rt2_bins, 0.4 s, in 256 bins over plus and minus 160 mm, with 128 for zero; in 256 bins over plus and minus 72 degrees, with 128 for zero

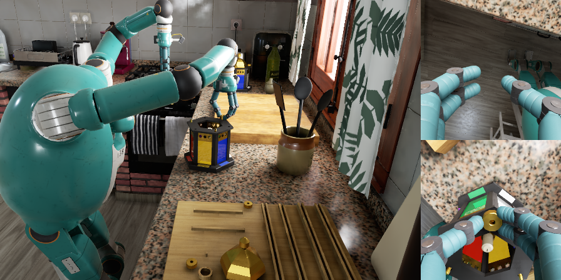R 506 91 171, -1 1 -100, 74 -67 -1, 15, tips 0 -17 145, 12 15 146, -12 16 146. L 299 370 281, 0 0 -100, 1 -100 0, 24, tips 0 21 146, 12 -20 146, -12 -20 147. Base. Camera 302 -1084 580, 12 91 -40, 99 -12 3

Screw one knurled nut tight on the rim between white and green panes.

0 128 128 128 128 128 50 255 128 128 128 128 128 128 128 128 128 128 128 128 128 128 128 207 128 128 128 128 128 128 128 128 128 128 128 128
